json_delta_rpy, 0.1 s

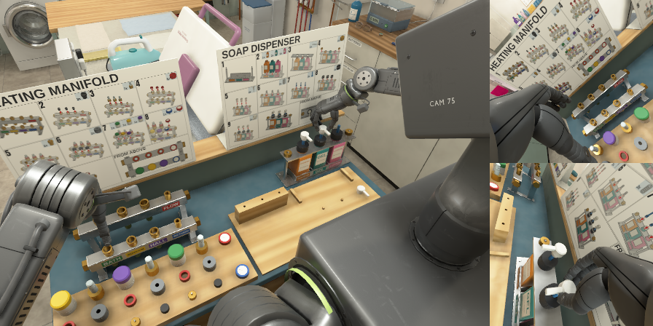R 582 -316 187, 0 -1 -100, 65 76 -1, 18, tips 13 23 104, 18 53 106, 3 54 105, -10 47 102, -23 49 91. L 400 347 332, 0 0 -100, -100 0 0, 81, tips 13 10 103, 18 -89 104, 3 -90 105, -11 -90 102, -24 -88 86. Base. Camera -13 275 794, 64 -33 -69, -46 -89 1

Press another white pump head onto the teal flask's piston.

{"right": {"position": {"x": -0.4, "y": 0.3, "z": -2.4}, "grip": 0.04}}
